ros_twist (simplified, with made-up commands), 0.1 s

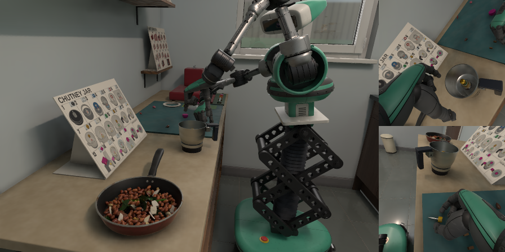R 405 47 831, -38 21 -90, 48 87 0, 14, tips 15 27 124, 15 68 125, 6 43 74, -10 41 66, -21 39 60. L 432 336 983, 1 1 -100, -90 43 -1, 60, tips 15 4 124, 15 -98 125, 7 -43 74, -10 -40 66, -21 -40 60. Base. Camera 300 1293 1244, 15 -94 -32, -98 -17 3

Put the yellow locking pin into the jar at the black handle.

right_twist: {linear: {x: 0.013, y: 0.003, z: 0.003}, angular: {x: 0.04, y: 0.00, z: 0.24}}
right_gripper: {position: 0.013}
right_thumb: {thumb_x: 0.000, thumb_y: 0.000, thumb_z: 0.000}
right_index: {index_x: 0.000, index_y: 0.000, index_z: 0.000}
right_middle: {middle_x: 0.000, middle_y: 0.000, middle_z: 0.000}
right_ring: {ring_x: 0.000, ring_y: 0.000, ring_z: 0.000}
right_little: {little_x: 0.000, little_y: 0.000, little_z: 0.000}
left_twist: {linear: {x: 0.000, y: 0.000, z: 0.000}, angular: {x: 0.00, y: 0.00, z: 0.00}}
left_gripper: {position: 0.060}
left_thumb: {thumb_x: 0.000, thumb_y: 0.000, thumb_z: 0.000}
left_index: {index_x: 0.000, index_y: 0.000, index_z: 0.000}
left_middle: {middle_x: 0.000, middle_y: 0.000, middle_z: 0.000}
left_ring: {ring_x: 0.000, ring_y: 0.000, ring_z: 0.000}
left_little: {little_x: 0.000, little_y: 0.000, little_z: 0.000}
cmd_vel: {linear: {x: 0.000, y: 0.000}, angular: {z: 0.00}}
